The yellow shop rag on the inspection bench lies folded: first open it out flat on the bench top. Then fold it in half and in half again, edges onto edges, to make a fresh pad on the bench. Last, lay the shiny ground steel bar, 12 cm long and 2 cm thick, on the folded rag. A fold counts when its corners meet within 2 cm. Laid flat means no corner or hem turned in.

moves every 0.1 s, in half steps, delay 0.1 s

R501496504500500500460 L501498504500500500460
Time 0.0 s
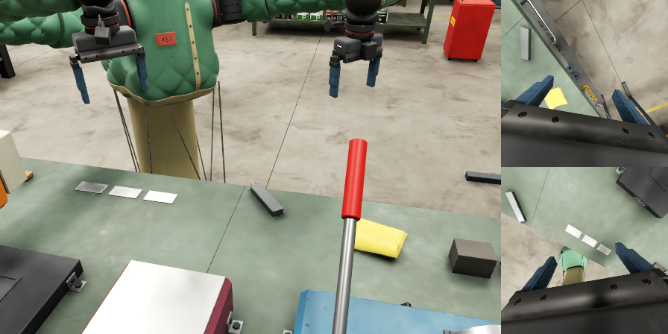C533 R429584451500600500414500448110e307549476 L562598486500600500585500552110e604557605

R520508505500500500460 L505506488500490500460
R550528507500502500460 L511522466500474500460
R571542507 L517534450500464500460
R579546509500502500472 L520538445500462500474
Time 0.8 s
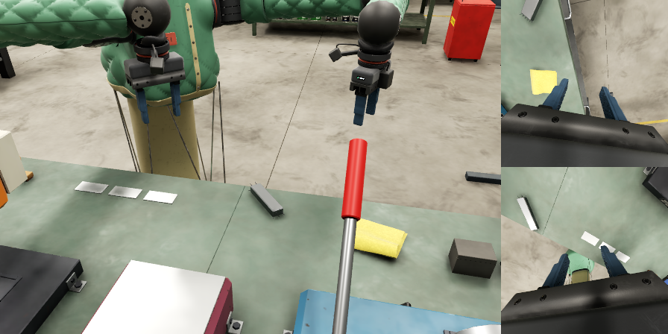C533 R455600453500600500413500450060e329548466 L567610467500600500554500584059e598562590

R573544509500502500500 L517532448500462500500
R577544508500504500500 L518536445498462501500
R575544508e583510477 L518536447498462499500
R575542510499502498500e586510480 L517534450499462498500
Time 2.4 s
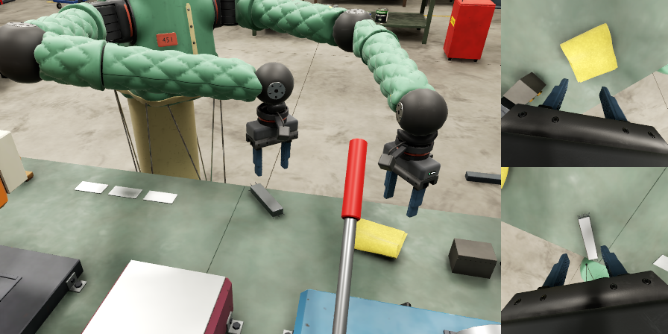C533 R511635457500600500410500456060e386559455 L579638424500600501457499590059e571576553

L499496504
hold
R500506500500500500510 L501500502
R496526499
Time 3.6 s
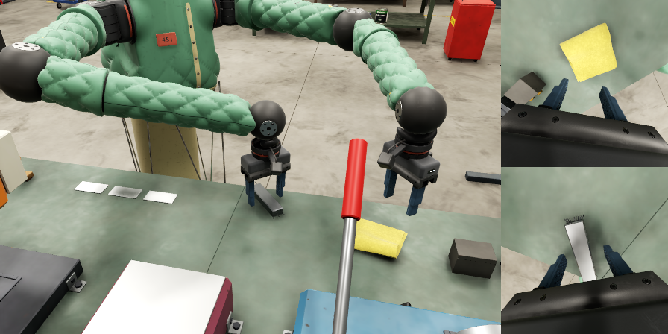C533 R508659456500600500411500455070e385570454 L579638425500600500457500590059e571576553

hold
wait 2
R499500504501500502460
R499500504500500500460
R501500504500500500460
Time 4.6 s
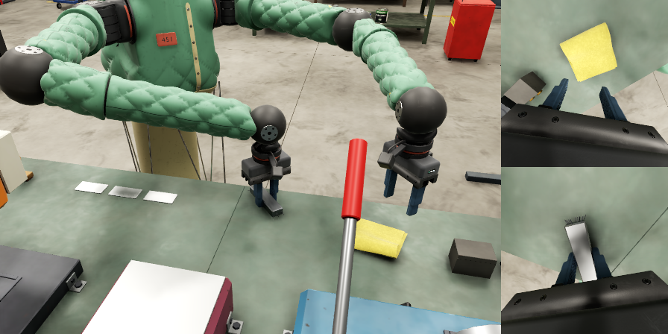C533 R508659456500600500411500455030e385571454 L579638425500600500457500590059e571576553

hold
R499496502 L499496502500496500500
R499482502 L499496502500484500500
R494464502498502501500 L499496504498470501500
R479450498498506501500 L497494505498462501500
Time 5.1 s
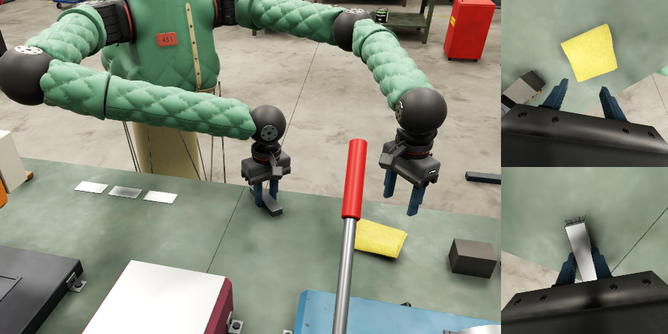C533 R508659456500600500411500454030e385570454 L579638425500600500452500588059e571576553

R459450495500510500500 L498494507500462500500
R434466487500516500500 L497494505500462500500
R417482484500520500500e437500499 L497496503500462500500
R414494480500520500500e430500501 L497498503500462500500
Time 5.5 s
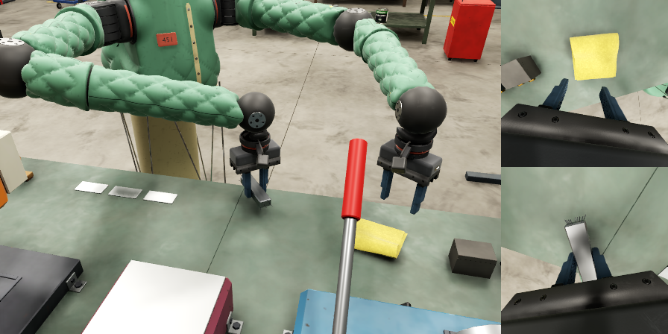C533 R499651454500600500408500462030e375566454 L578637425500600500429500571059e572575553

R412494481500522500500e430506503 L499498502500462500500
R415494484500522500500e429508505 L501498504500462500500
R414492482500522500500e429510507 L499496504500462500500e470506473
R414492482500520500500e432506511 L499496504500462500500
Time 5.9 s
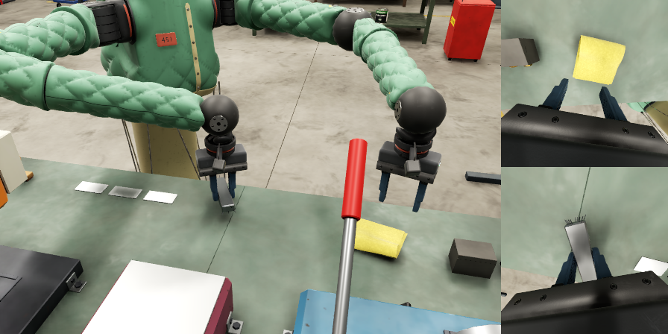C533 R480651450500600500403500477030e356565456 L578637425500600500412500547059e571575553

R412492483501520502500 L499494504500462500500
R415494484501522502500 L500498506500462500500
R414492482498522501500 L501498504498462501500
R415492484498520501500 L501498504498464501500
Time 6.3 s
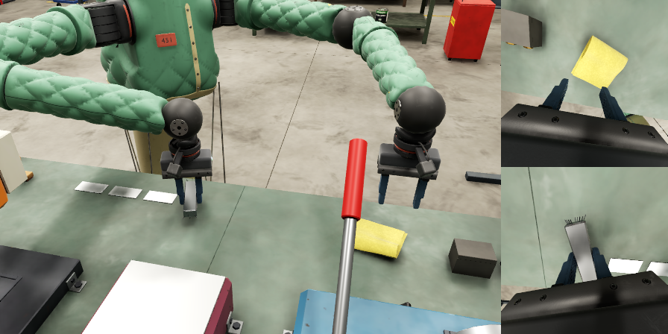C533 R460651446500600500400500493030e338566460 L578637425500600500402500520059e571574553

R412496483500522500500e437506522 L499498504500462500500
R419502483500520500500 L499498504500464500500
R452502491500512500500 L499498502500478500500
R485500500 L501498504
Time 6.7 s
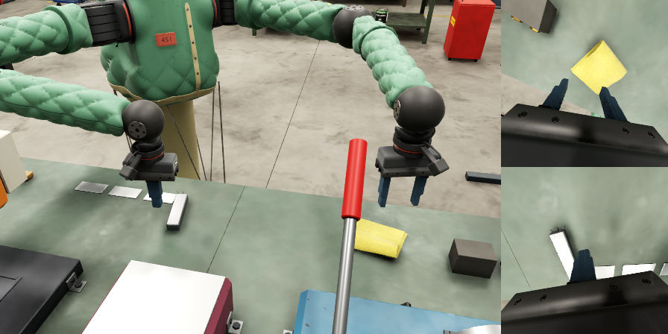C533 R442650442500600499400500509000e320566466 L578637425500600500400500491059e571574553

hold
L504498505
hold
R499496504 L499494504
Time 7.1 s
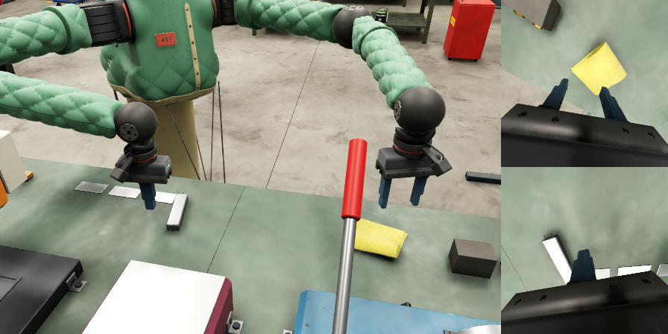C533 R440650442500600500401500511000e318567467 L578638425500600500401500488059e571574553

R499494502500500500540 L498496507
R503480503500512500540 L498504507498488501500
R507462504500528500540 L498510507499474502500
R510452506500534500540 L497514505499468502500
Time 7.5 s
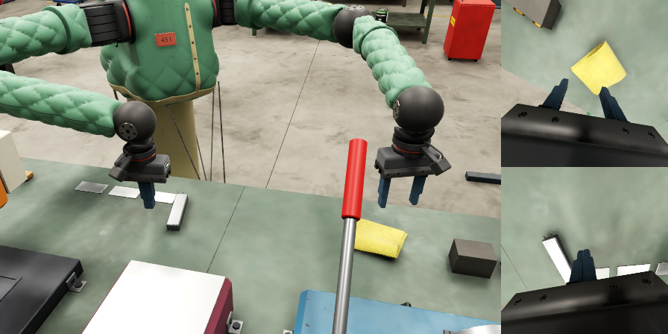C533 R440649442500600500401500514009e318567467 L577638425500600499401500485059e572574554

R509450504500534500529 L495514505499468502500
R509450504500536500500 L493514506497466503500
R511452503500536500500 L493514506497466503500
R514454504500534500500e523484492 L496514507499466502500
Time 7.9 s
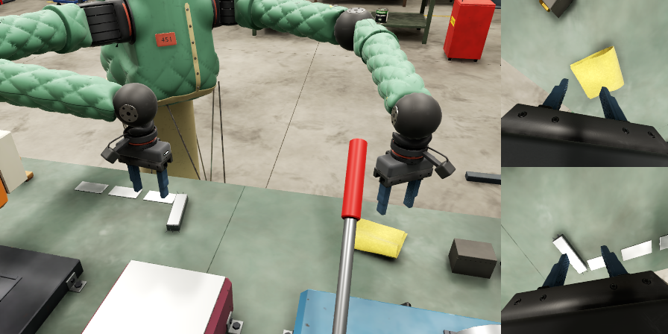C533 R442639442500600500408500540060e319564467 L577642426498600498408497461059e574576555

R515458502500534500500e525482491 L498512507499468502500
R515464502500536500500e525486491 L496514507499468502500
R513470503500536500500e525492491 L496516507499466502500
R515470500500534500500e525492491 L495514505497466503500
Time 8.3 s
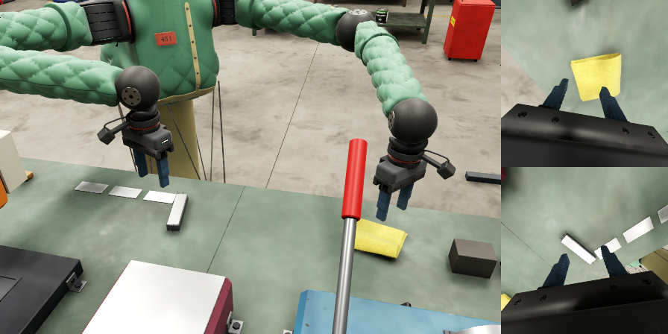C533 R445631442500600500422500563060e321559466 L576645427497600496421495439059e575578557

R516472500500534500500e528492490 L495512505497468503500
R519472501500536500500e530492489 L495514505499468502500
R519470501500536500500e533486491 L495514505499466502500
R516472500498534501500e533486491 L497522505499474502500
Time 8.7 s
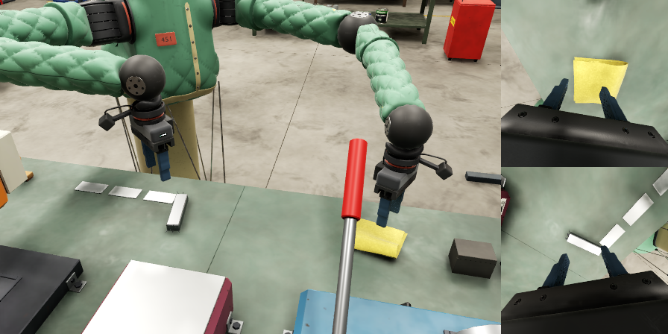C533 R449624441500600500445500583060e325555465 L575650427496600494442493419059e577580558

R516472500498536501500 L500532506499484502500
R519472501500536500500 L499530504498492501500
R519472501500534500500 L499522504
R517470501500536500500 L499510504500500500500
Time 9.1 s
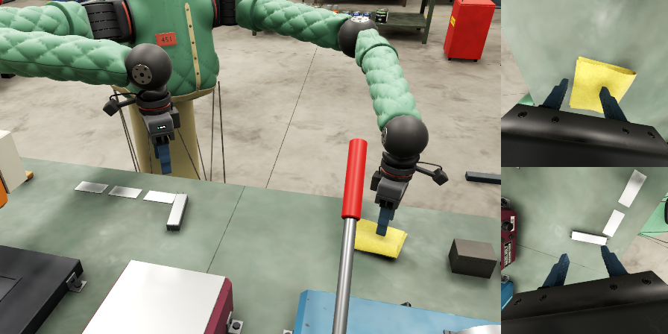C533 R452620441500600500466500594060e327553465 L574656427496600492451491413059e577583559

R517472501500534500500
R513480501500522500500
R505492503500508500500
hold
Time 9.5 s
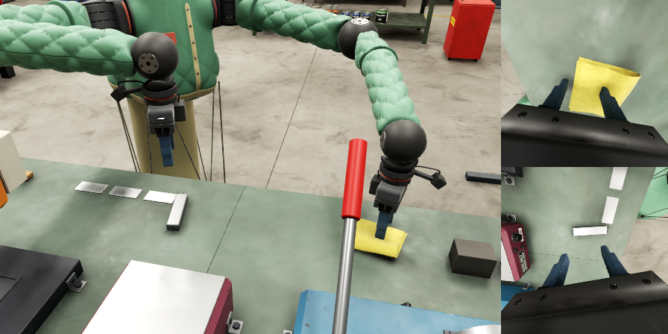C533 R455615440500600500489500599060e331551464 L574657428496600492451491413059e577584559

R499498502 L501496502
hold
hold
R502496506 L502496506
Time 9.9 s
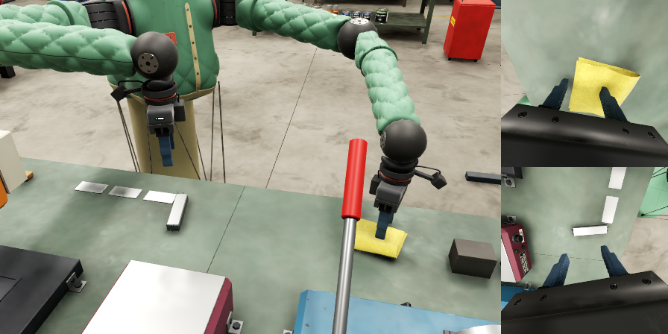C533 R455615440500600500489500599060e331551464 L574657427496600492451491413059e577584559

R502494508 L502494506
L500494506
hold
R499496502
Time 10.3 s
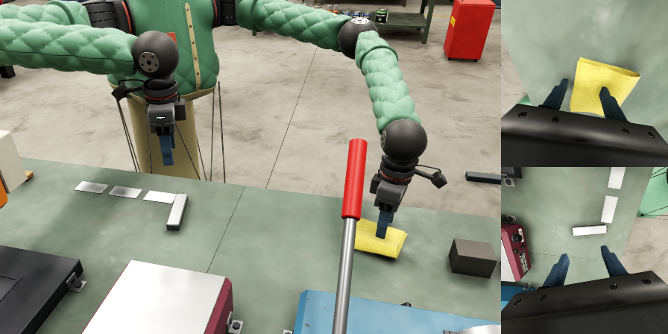C533 R455615441500600500489500599060e331551464 L574657428496600492451491413059e577584559

hold
hold
L501500502
L501502502
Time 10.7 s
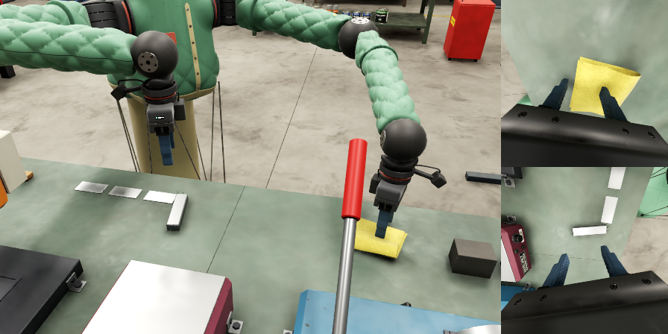C533 R455614440500600500489500599060e330551464 L574657428496600492451491413059e577584559

L501504504
L501502504
L499502504
L499502502
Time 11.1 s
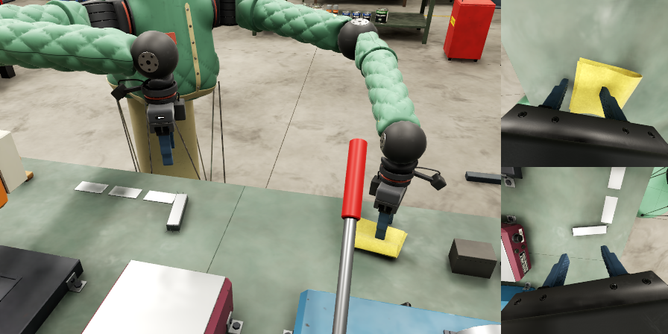C533 R455614440500600500489500599060e330551464 L574658428496600492451491413059e577585559

L501504502
hold
hold
hold
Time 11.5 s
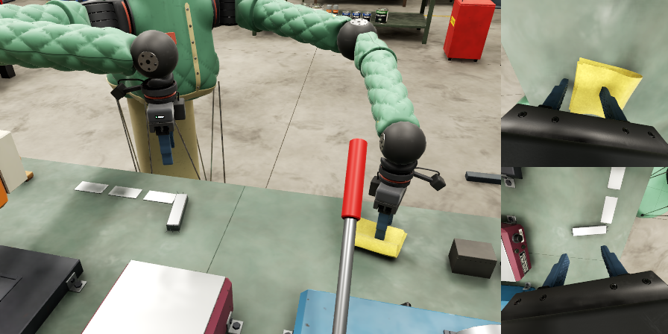C533 R455614441500600500489500599060e331551464 L574659428496600493451492413060e577585559

hold
L501504502498500501492
hold
hold
L501504502498500501492
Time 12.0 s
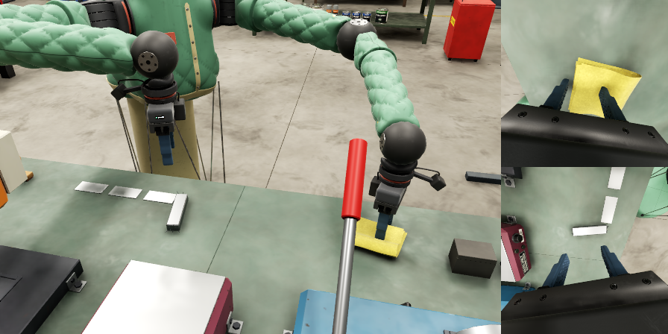C533 R455614440500600500489500599060e331551464 L574659428496600493451492413052e577585559

hold
L499502504500500500492
hold
R501496504 L501504504500500500492
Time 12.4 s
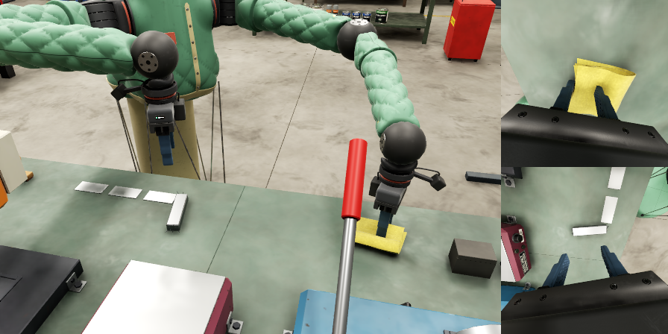C533 R455614440500600500489500599060e331551464 L574659428496600492451491413039e577585559

hold
L499504504500500500492
hold
L501504502500500500492
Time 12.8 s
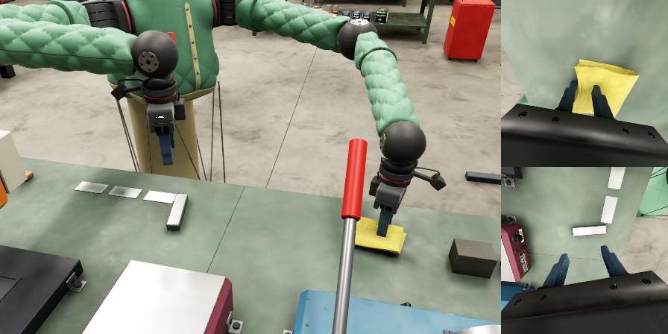C533 R455614441500600500489500599060e331551464 L574658428496600492451491413028e577585559

hold
L499504502502500499492
hold
L499506504500500500492
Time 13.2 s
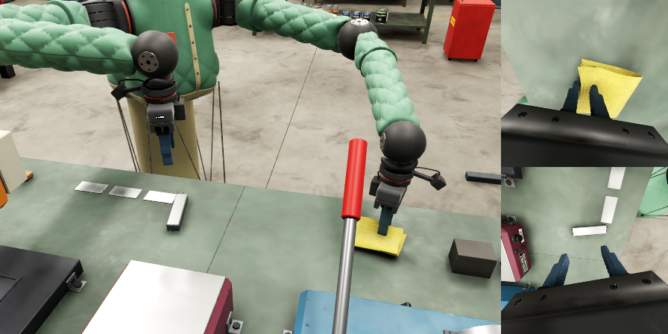C533 R455614441500600500489500599060e331551464 L574658428496600492451491413020e577585559

hold
hold
hold
L499506504502500499492
hold
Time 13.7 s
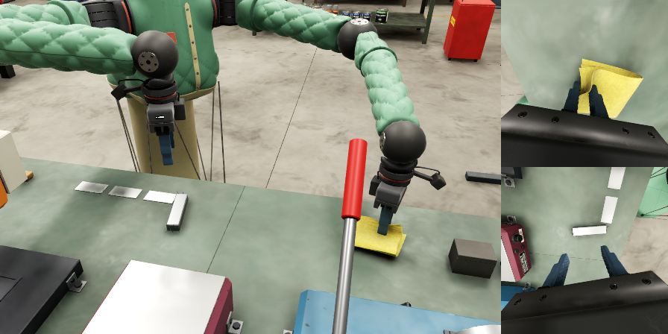C533 R455614441500600500489500599060e331551464 L574658428496600492451491413017e577585559

hold
L499502502500500500510
L499496504500500500503
L501492504
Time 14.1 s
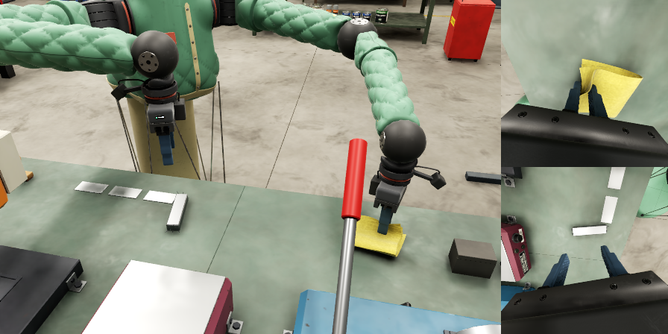C533 R455614440500600500489500599060e331551464 L574658428496600492451491413020e577584559

L501490502
L499486502
hold
hold
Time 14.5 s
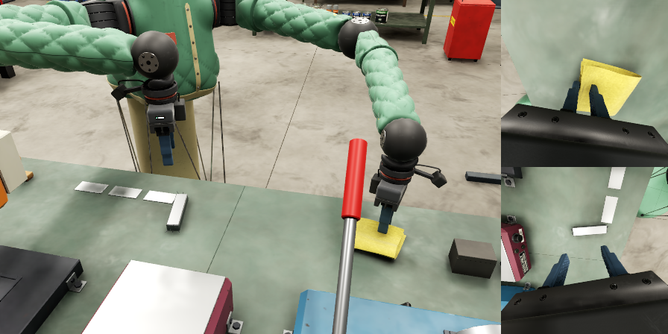C533 R455614440500600500489500599060e330551464 L574656428496600492451491413020e577583559

hold
hold
hold
L499496502500500500540
L498496501
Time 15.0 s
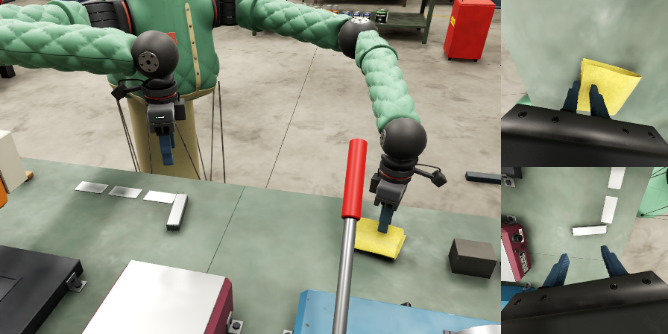C533 R455614440500600500489500599060e331551464 L574656428496600492451491413020e577583559

L496496495
L493496491
hold
hold
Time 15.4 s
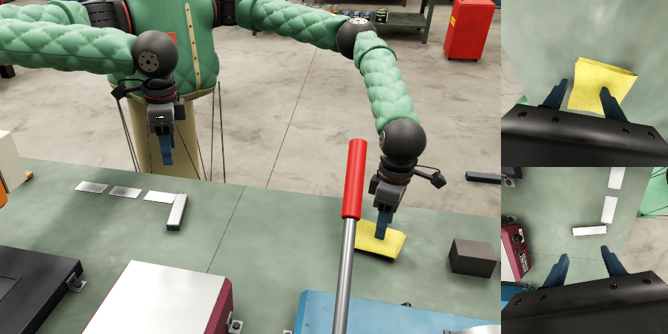C533 R455614440500600500489500599060e330551464 L573656426496600492451491413060e576584557

hold
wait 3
L499502502
L501510502
L501512502
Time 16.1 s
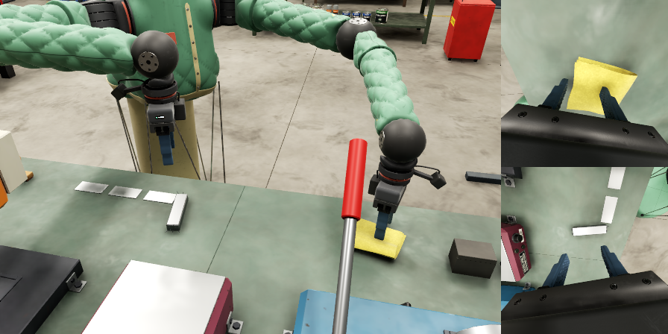C533 R455614440500600500489500599060e330551464 L573656426496600492451491413060e576584557

L501510502
L499504504
hold
hold
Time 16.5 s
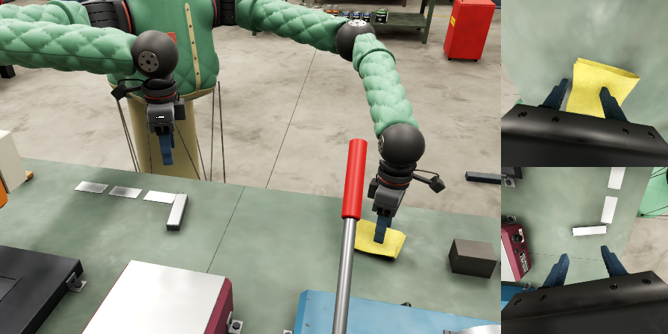C533 R455614441500600500489500599060e331551464 L573658426496600492451491413060e575585557

hold
hold
L501504504500500500492
hold
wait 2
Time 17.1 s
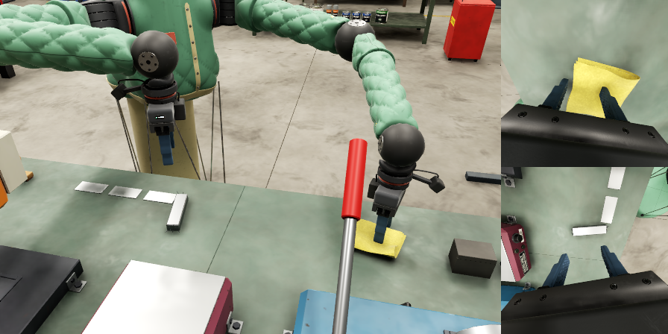C533 R455614441500600500489500599060e331551464 L573659426496600492451492413052e575585557

L501502502500500500492
hold
L499502504498500501492
hold
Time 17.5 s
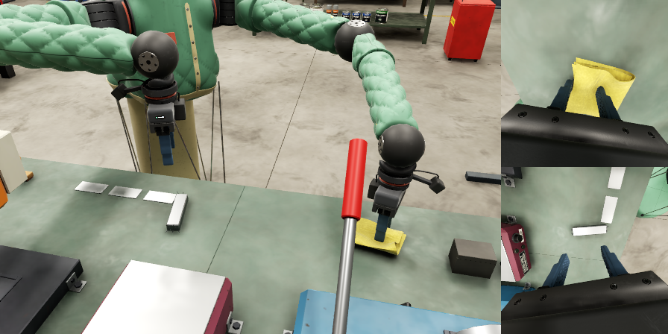C533 R455614440500600500489500599060e331551464 L573659425496600492451491413039e575585557

L502502506500500500492
L501502504
L501502502502500499492
hold
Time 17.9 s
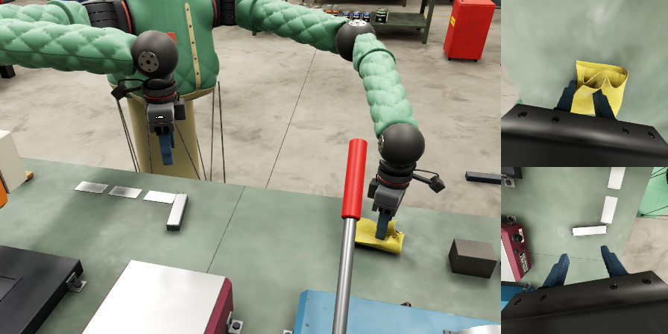C533 R455614441500600500489500599060e331551464 L573659426496600492451491413032e575585557

L499504504500500500492
hold
L501504504500500500492
hold
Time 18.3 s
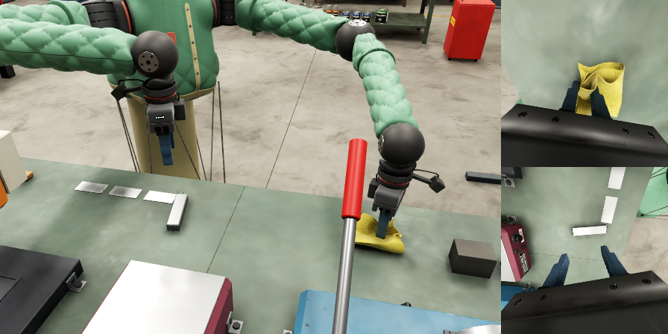C533 R455614440500600500489500599060e331551464 L573658426496600492451491413022e575585557

L499504504
hold
L499504504502500499492
hold
hold
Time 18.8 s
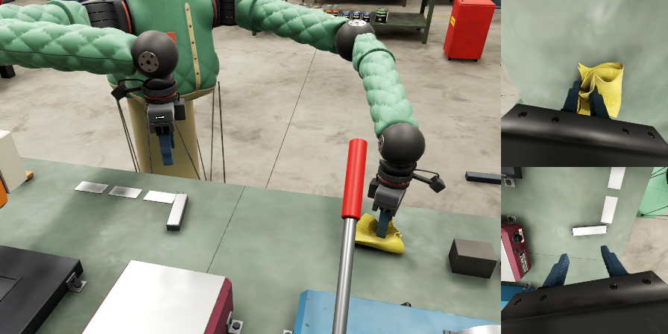C533 R455614440500600500489500599060e331551464 L573658426496600492451491413019e575585557

L499504504500500500513
hold
L501502504
L501500504
hold
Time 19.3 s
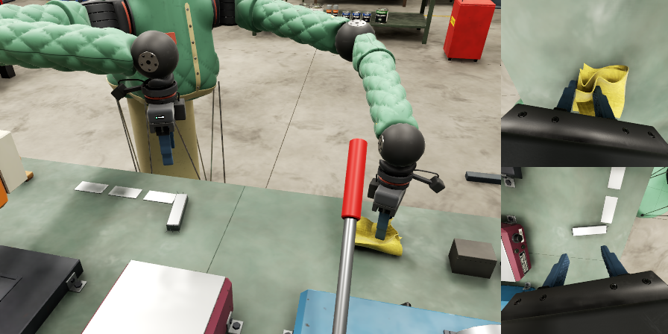C533 R455614440500600500489500599060e331551464 L573658426496600492451491413032e575585557

L499502504
hold
L501500504
hold
hold
L499500504500500500515
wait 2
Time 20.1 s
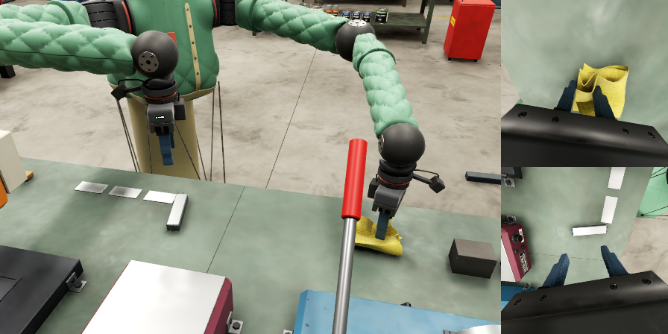C533 R455614440500600500489500599060e331551464 L573658426496600492451491413032e575585557

hold
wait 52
L501500504500500500495
hold
hold
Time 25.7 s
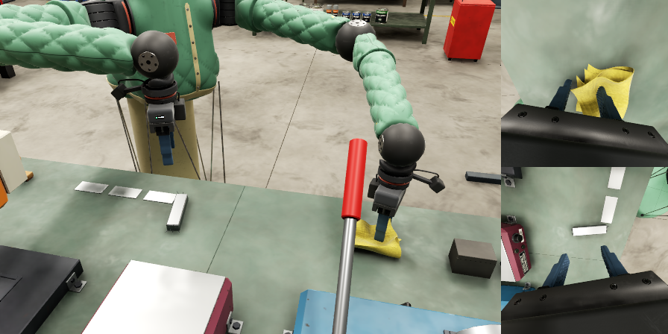C533 R455614440500600500489500599060e331551464 L573659426496600492451491413047e575585557

hold
L501500502509500495500
L501496504522500490500
L499496502529498486500
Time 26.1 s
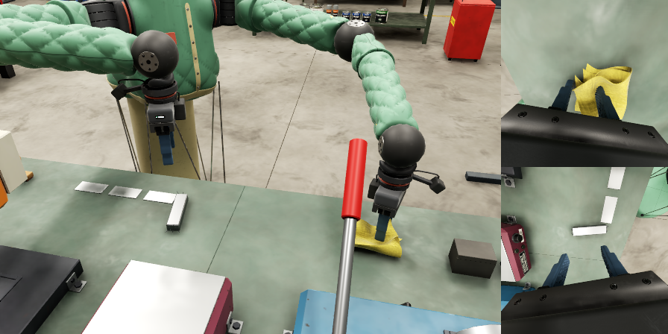C533 R455614441500600500489500599060e331551464 L573658425498600496451496413042e574585556

L499496502531498483500
L499496504532500481500
L498498509534500482500
L498500509527500486500
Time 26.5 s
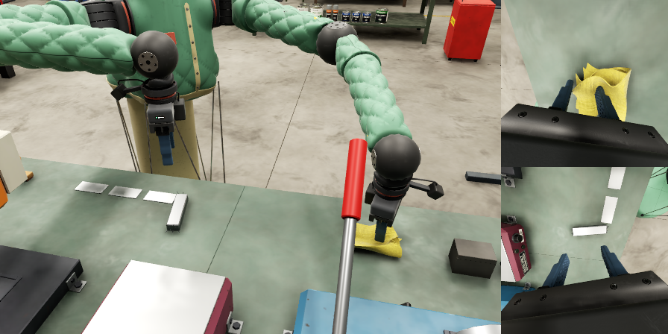C533 R455614440500600500489500599060e331551464 L573656425511597522453524415042e554583540

L499504511514500492500
hold
R504496505 L501508512
L501508510
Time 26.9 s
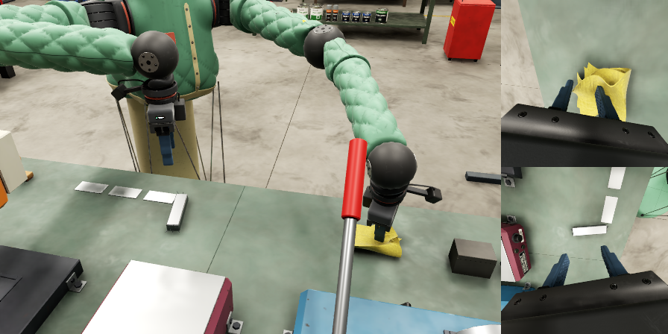C533 R455614441500600500489500599060e331551464 L573656425515595526453530417042e550583537

R499496502
L500506508507502494500
L500504508513508486500
L498502507515512479500
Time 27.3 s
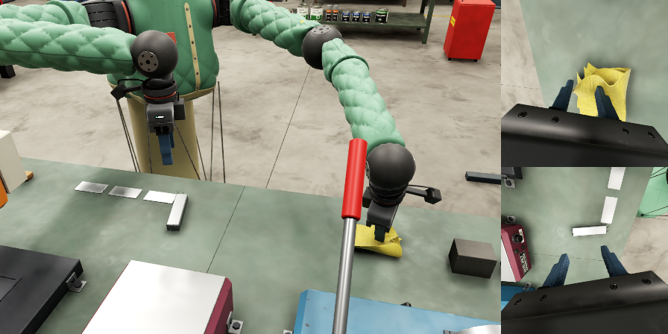C533 R455614441500600500489500599060e331551464 L573656425520594529453535419041e546583535

L498500507516514477500
L500500506517514479500
L498500507516514477500
L499500511514512482500
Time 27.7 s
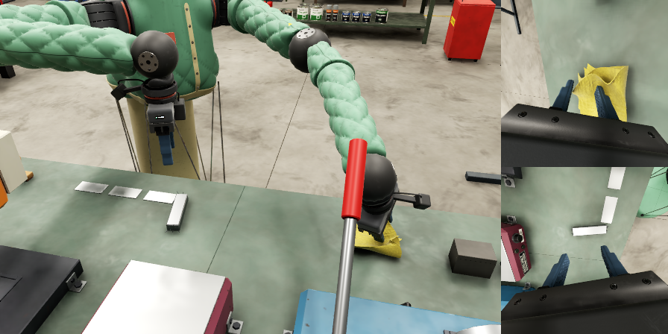C533 R455614440500600500489500599060e331551464 L573654424538585536452551429041e537584530

L499502511507506490500
R503496503
hold
hold
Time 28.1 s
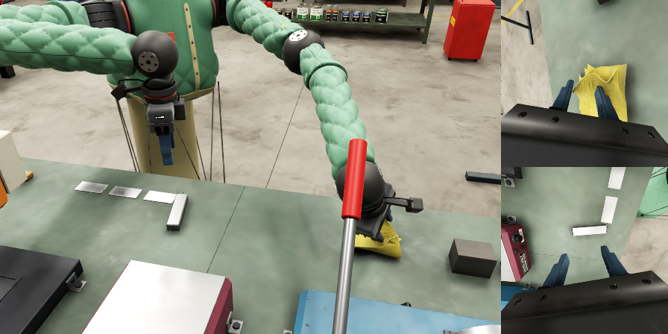C533 R455614441500600500489500599060e331551464 L573654424543582537453555431041e535584529

L499506513500500500490
L499506513500500500490
L499506513502500499490
L501504512502500499490
R499496504 L499500513500500500490
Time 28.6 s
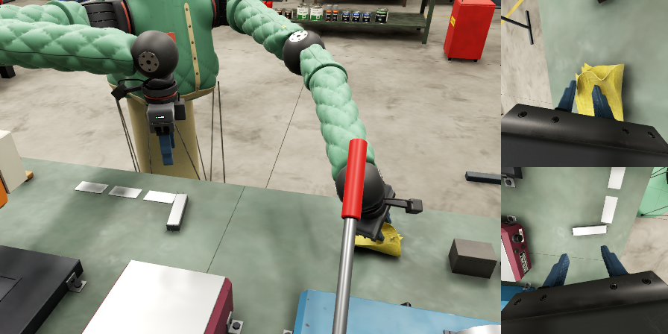C533 R455614440500600500489500599060e331551464 L573655424542582538453556432030e534585529

R499496504 L499496513499500498478
hold
L497496511
hold
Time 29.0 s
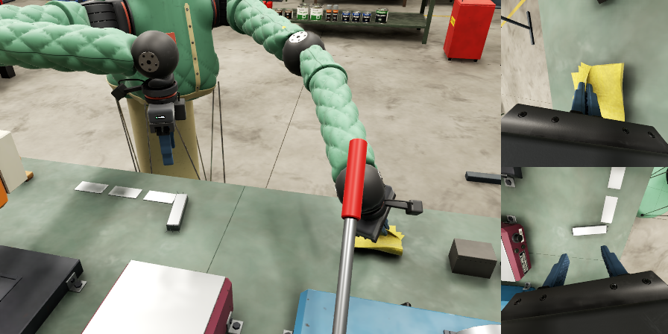C533 R455614440500600500489500599060e331551464 L573655424543582538453556432002e535585529

hold
hold
hold
hold
L497498513
